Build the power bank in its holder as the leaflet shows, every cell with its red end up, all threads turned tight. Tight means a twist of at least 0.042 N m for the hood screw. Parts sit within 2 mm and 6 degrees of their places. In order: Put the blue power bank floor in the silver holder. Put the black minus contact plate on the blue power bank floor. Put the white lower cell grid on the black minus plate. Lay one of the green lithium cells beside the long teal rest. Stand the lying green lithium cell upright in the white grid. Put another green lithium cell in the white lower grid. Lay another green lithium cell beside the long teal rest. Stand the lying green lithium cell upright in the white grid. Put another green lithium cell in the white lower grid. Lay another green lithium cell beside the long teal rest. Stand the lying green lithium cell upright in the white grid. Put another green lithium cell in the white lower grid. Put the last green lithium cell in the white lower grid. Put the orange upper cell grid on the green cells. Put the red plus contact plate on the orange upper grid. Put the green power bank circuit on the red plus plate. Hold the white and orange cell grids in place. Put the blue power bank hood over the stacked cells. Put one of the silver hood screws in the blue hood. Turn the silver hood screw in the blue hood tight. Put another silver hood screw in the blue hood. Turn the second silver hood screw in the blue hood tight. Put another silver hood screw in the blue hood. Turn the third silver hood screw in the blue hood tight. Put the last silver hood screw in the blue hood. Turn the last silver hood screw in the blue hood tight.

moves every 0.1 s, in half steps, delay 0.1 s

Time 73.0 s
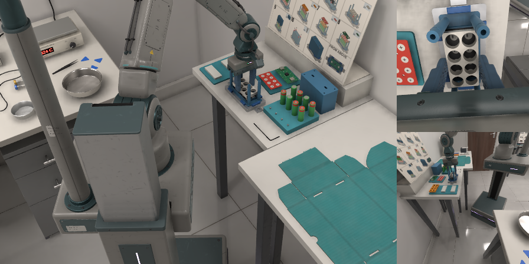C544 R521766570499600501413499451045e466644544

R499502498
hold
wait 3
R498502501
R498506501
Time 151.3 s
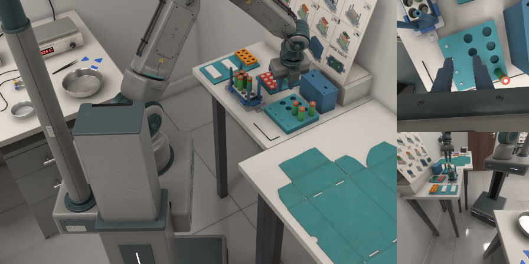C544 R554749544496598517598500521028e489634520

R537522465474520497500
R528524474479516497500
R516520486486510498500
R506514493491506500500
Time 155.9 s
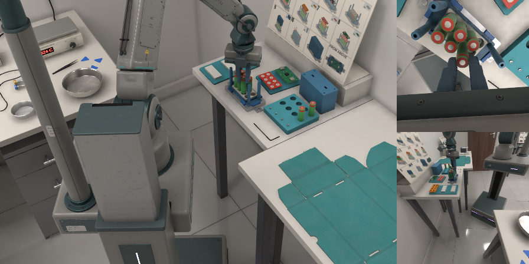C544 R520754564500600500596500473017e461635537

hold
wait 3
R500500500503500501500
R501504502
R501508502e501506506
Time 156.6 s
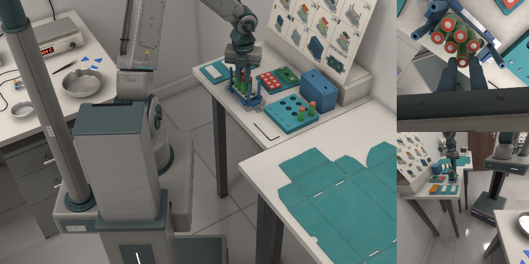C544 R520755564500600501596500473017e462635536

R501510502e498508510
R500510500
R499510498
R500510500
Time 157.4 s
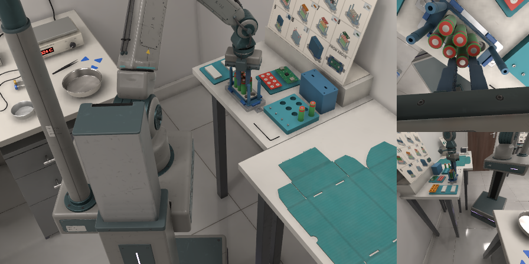C544 R520758565500600501596500473017e462637538

R500500500500500500510
R500500500500500500504
hold
hold
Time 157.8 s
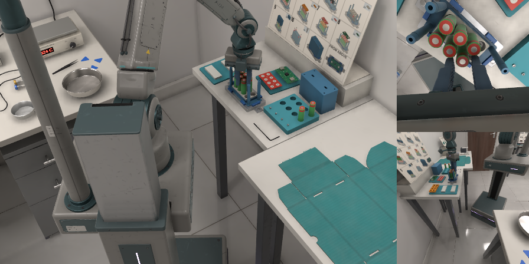C544 R520758565500600501596500473021e462637538

hold
R500492500
R500478500
R506462495500494500500
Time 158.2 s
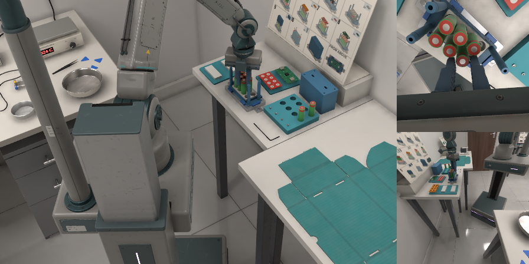C544 R520757564500600501596500473021e462636537

R516448488500486500503
R538446473500476500500
R560456454500468500500
R579470441500464500500
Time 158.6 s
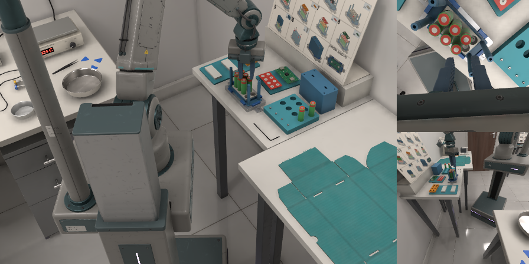C544 R525746561500600501599500486024e465631530

R585484436498462501504
R587494435497460499500e559510484
R587504435499460498500e561514485
R585512436500462500500e568518484
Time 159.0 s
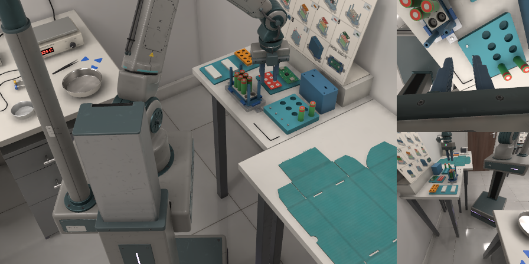C544 R543743548500600501599500514028e477632526

R583522437500462500500e571524482
R571532445499464498500
R557538456499470498500
R537538471499478498500
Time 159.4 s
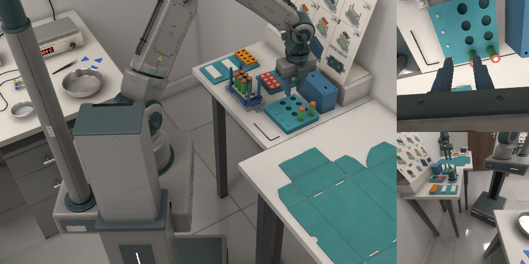C544 R560749536500600500592500540028e491638523

R520534486500484500500
R507520497500490500500
R502508499
hold
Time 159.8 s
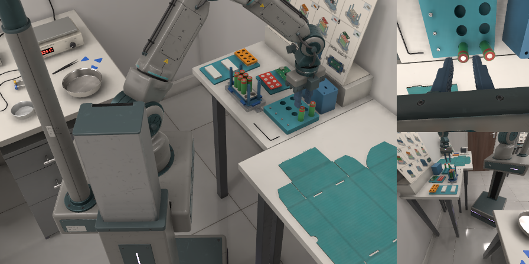C544 R564755533500600500587500549028e496640523

hold
hold
R500502500
R500512500
R500526500
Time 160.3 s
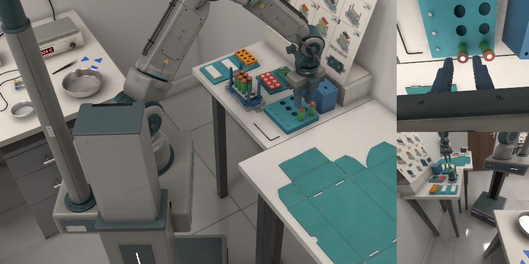C544 R564755533500600500587500549028e496641523

R500530500
R500528500
R500516500
hold
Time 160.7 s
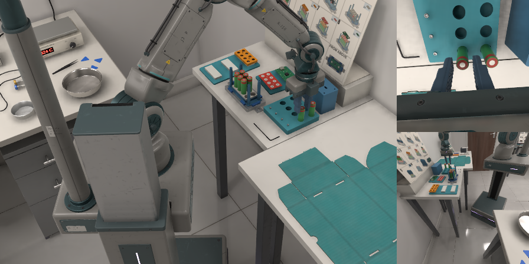C544 R564761533500600500587500549028e498643524

R497500499
hold
R500500500500500500472
hold
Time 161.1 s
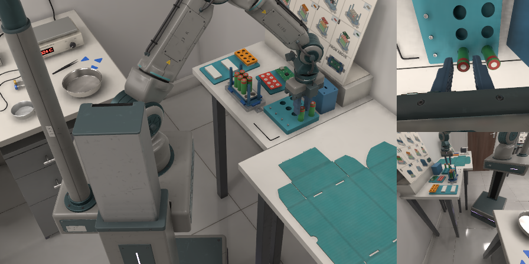C544 R564761533500600500587500549027e498643524

hold
hold
R500498500
R500484500
R498466501
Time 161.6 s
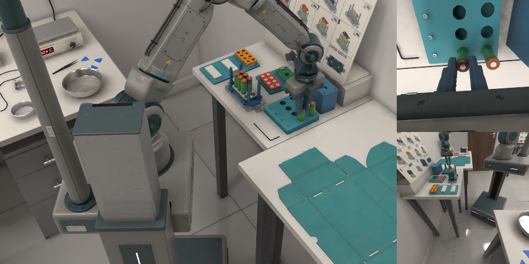C544 R564760533500600500587500549017e498643524

R492442506
R484426514
R464420532e441458497
R444428550500500500500e430458502
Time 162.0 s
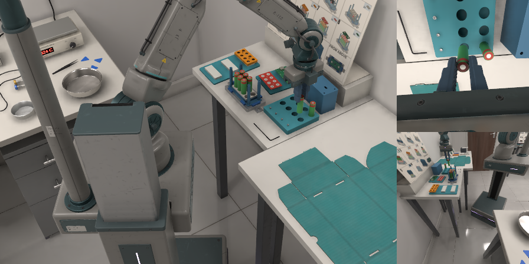C544 R560746536500600500587500549017e490635521

R428440564e428462503
R423450567e432468501
R420462570e435474502
R420470570e442480503
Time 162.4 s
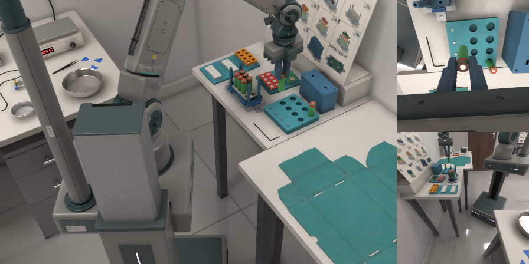C544 R544735550501600500587499549017e475628522

R428480567
R437490558
R452500544
R466508531
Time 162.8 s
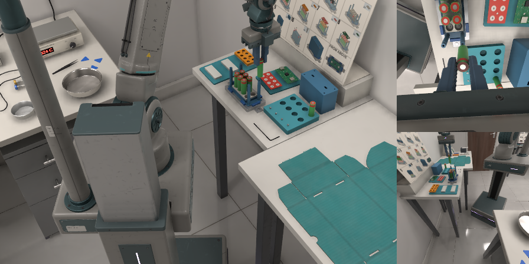C544 R530732562501600500587500549017e466626523

R482520517
R492530506
R498544501
R500554500
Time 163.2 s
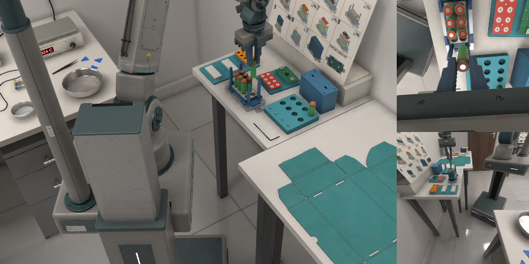C544 R527738564500600500587500549017e467628525

R500564500
R500568500
R500556500
R500538500
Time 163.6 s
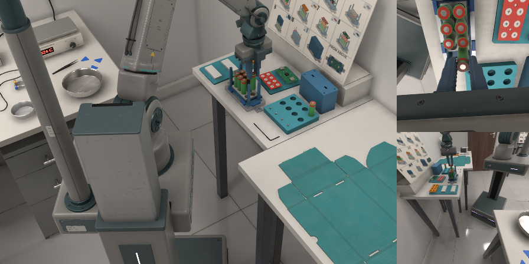C544 R528752564500600500587500549017e471633531

R500516500e501510511
hold
R500500500
hold
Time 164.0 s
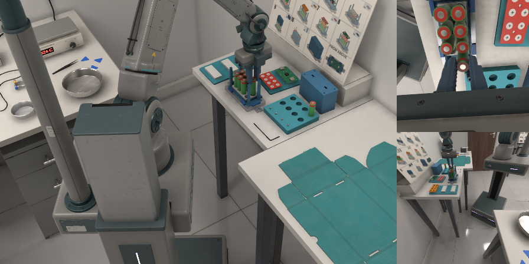C544 R528754564500600500587500549017e471635532

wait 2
R500502500
R500506500
R500508500
R500510500
R500512500
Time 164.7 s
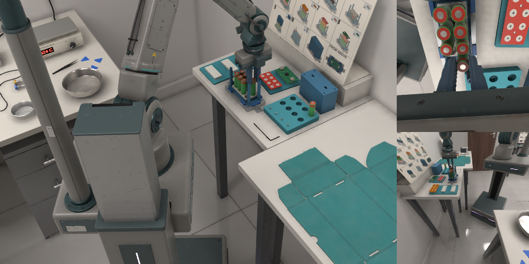C544 R528756564500600500587500549017e472635533

R500512500
R499508498
hold
hold
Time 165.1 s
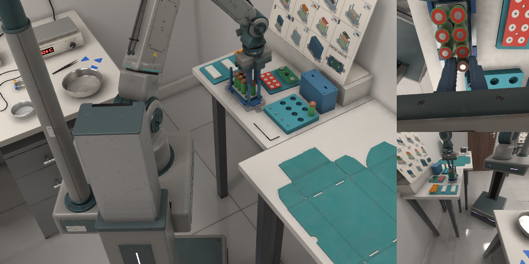C544 R527758564500600500587500549017e473636534

hold
hold
hold
R500500500498500501510
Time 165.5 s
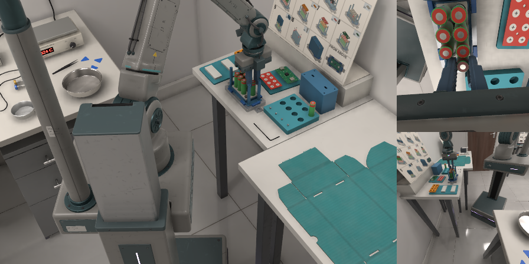C544 R527758564500600500587500549017e473636534

R500500500498500501504
hold
hold
R500494500
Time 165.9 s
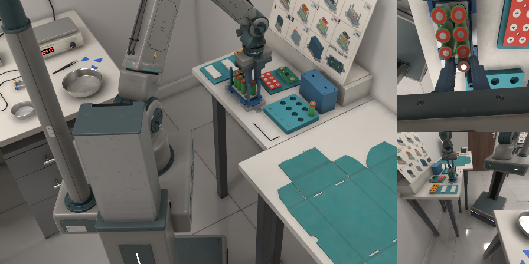C544 R527758564500600499587501549021e473636534

R500482500
R500468500
R502456499502502499500
R512456492500508500500
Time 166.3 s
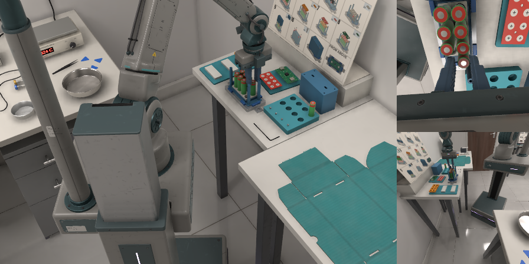C544 R528753564500600499587500548021e471633531

R533464480500518500500
R554476468500526500503
R568486457501534502500
R576494451500536500503
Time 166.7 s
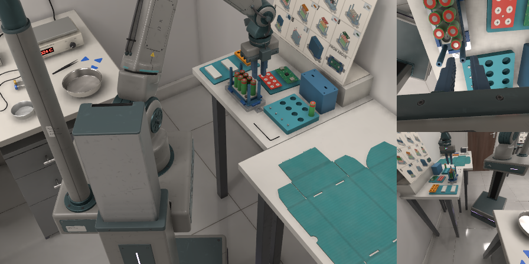C544 R535746559500600500593500535024e474633529

R580500449500538500500e540522506
R580504449500538500500
R578508450500538500500
R578512450499538498500
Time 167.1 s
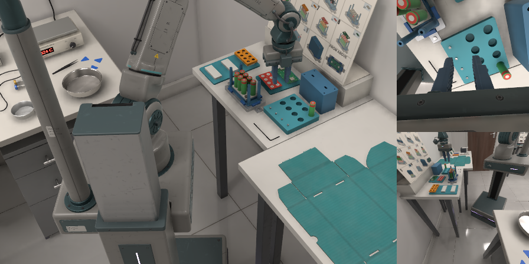C544 R553746549499600500600501508027e484638530

R576516451499536498500
R568520457500534500500
R557526462502530499500
R541528474501522497500
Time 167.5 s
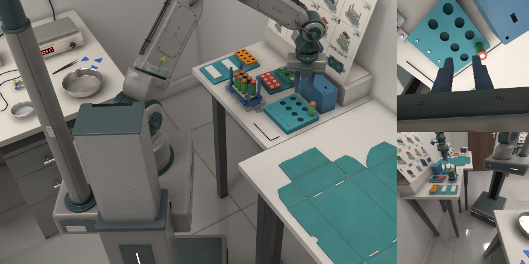C544 R568750540499600500598501483027e495646530

R524524485499514498500
R511516495500510500500
R504508498
hold
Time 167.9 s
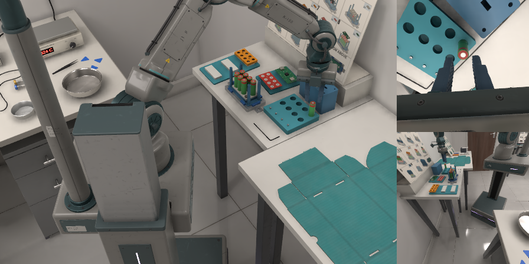C544 R573755537500600500596500472027e498649530

hold
hold
R500514500
R500526500
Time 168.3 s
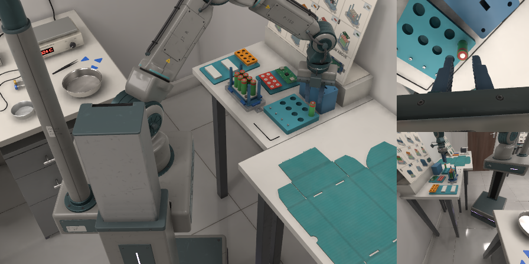C544 R573755537500600500596500473027e499649530

R500532500e506518513
R498526501e505516511
R498518501
hold
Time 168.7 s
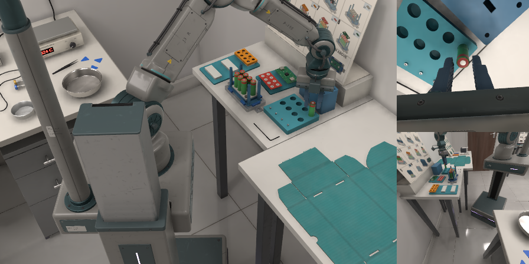C544 R572761537500600500596500473027e500652532

hold
hold
R500498500500500500473
hold
hold
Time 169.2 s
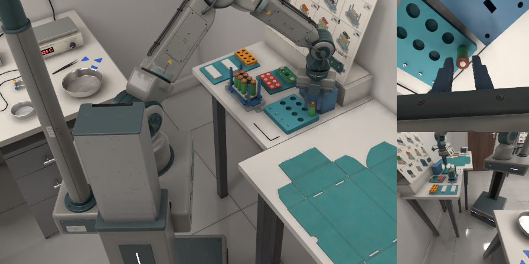C544 R573761537500600500596500473017e500652532

hold
R500498500
R500486500
R498470501
R493448503
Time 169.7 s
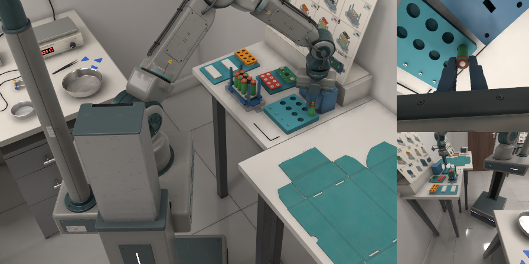C544 R573759537500600500596500473017e499651531

R483432506
R460426519
R437430530
R419440540
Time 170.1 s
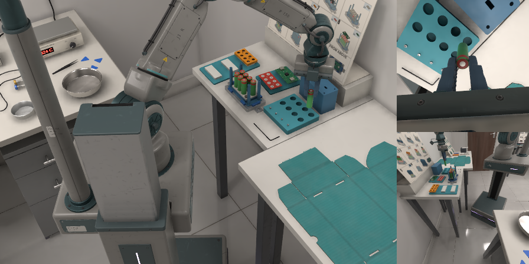C544 R567745540500600500596500473017e489641529

R412452543e419454501
R408462545e420460500
R405468547e422462494
R405474547
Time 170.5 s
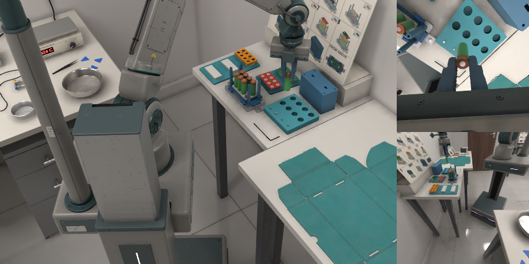C544 R548736549500600500596500473017e472632528

R408480545
R417490541
R429498533
R448506526
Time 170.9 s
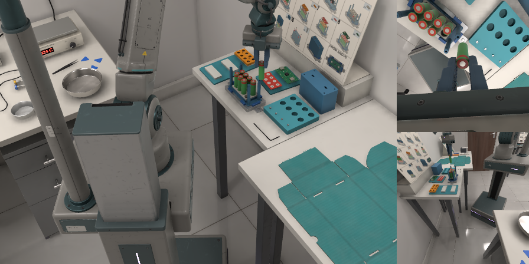C544 R529732557500600500596500473017e460627525

R465512519
R480522509
R493532503
R500544500
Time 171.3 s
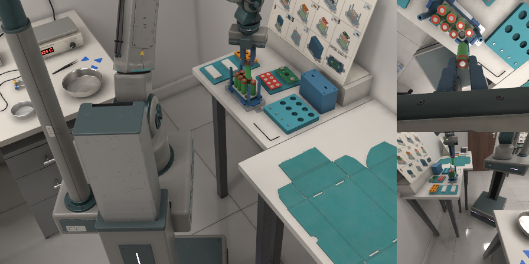C544 R522736560500600500596500473017e458627527

R500556500
R500564500e513528533
R500566500
R500552500
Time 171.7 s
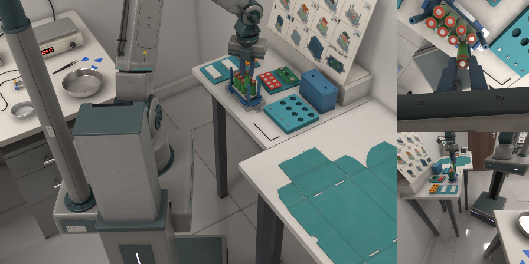C544 R523748560500600500596500473017e462633534

R500534500
hold
R500504500
hold
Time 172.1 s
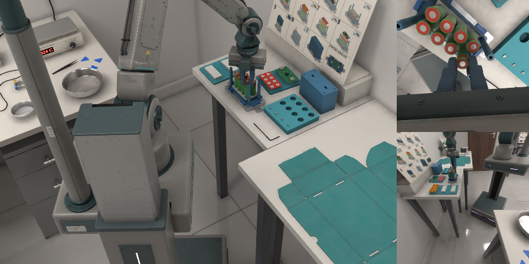C544 R523754560500600500596500472017e463635535

hold
R500500500
R500502500
R500506500
R500510500
R500512500
